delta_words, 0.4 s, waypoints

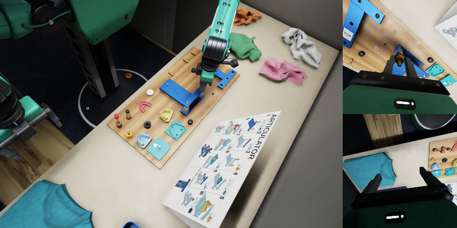R -313 527 211, 0 100 0, 63 0 78, 110. L 188 706 548, 0 100 1, -18 1 -98, 31. Base. Camera 1612, 6 87 49, 100 -7 0

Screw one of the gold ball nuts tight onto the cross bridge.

R up 1 tipaway 0 L right 0 ccw 49 B500500500
